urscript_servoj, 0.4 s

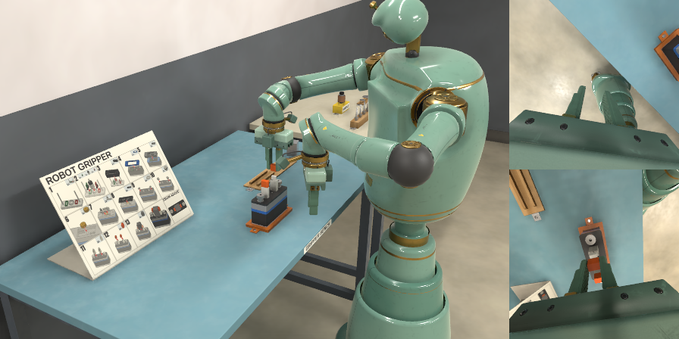R joints 80 20 -76 100 122 -127 69, 437 -54 174, 0 -2 -100, -80 60 -1, 20. L joints 94 60 -92 126 121 -106 -86, 377 244 185, 1 0 -100, -11 -99 0, 32. Torso joints 380. Base. Camera 644 1450 845, -9 -91 -41, -99 10 -2
servoj([1.3902, 0.3486, -1.3322, 1.7434, 2.1250, -2.2081, 1.1966]) # right
rq_move(208) # right
servoj([1.6355, 1.0420, -1.6047, 2.2077, 2.1085, -1.8563, -1.4987]) # left
rq_move(180) # left
set_torso([0.380])
set_base([0.000, 0.000, 0.0000])

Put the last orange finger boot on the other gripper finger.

servoj([1.3400, 0.3519, -1.3253, 1.7368, 2.0672, -2.1842, 1.1537]) # right
rq_move(232) # right
set_base([0.000, 0.000, -0.0001])
